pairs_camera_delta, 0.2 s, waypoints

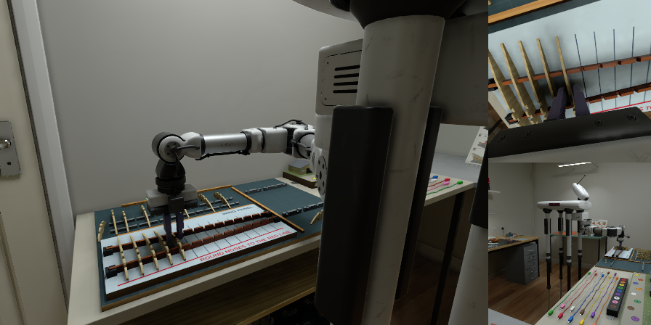R -174 181 654, -1 97 24, 87 -11 49, 16. Base. Camera 388, 0 -97 -24

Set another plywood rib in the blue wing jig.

position x=-1 y=-15 z=-1 rotation rx=+0.0 ry=+1.9 rz=+0.5
